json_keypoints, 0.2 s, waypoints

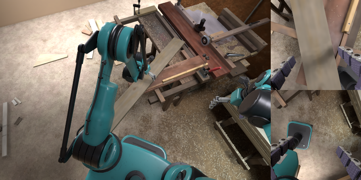R 375 -269 1141, 0 0 -100, 0 -100 0, 116. L 581 159 894, 26 -14 -96, -26 -96 7, 116. Camera 33 23 1766, 42 17 -89, 37 -93 0
{"right": {"points": [375.2, -269.2, 1260.8, 374.9, -201.2, 1140.8, 375.1, -337.2, 1140.7]}, "left": {"points": [550.2, 175.7, 1008.9, 563.6, 93.2, 899.2, 598.8, 224.2, 889.3]}}

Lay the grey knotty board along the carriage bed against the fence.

{"right": {"points": [375.3, -269.3, 1260.7, 375.1, -201.3, 1140.7, 375.2, -337.3, 1140.7]}, "left": {"points": [547.8, 174.2, 993.9, 561.6, 91.9, 884.1, 596.9, 222.9, 874.6]}}
